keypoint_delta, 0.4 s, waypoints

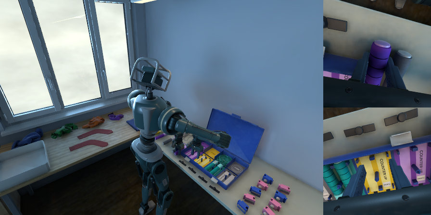R 270 961 1052, 0 100 1, -62 -1 79, 45. L 137 1038 1176, -1 100 1, -63 -1 78, 30. Base. Camera 1064, -1 44 90, 100 1 0

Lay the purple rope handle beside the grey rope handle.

R500500500 L500512500491501512510501489 B500500500
